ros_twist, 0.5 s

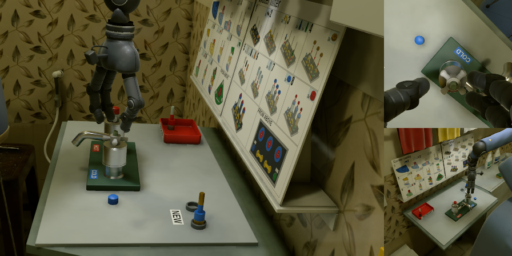R 549 -101 171, -1 -1 -100, -81 58 0, 48, tips 0 -36 177, 15 34 178, -15 35 178. Camera 816 -1072 510, -9 94 -33, 99 13 10

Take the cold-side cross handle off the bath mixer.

twist: {linear: {x: -0.010, y: 0.027, z: -0.083}, angular: {x: -0.01, y: -0.01, z: 0.20}}
gripper: {position: 0.038}
thumb: {thumb_x: 0.000, thumb_y: 0.010, thumb_z: 0.000}
index: {index_x: 0.000, index_y: -0.008, index_z: 0.000}
middle: {middle_x: 0.000, middle_y: -0.010, middle_z: 0.000}
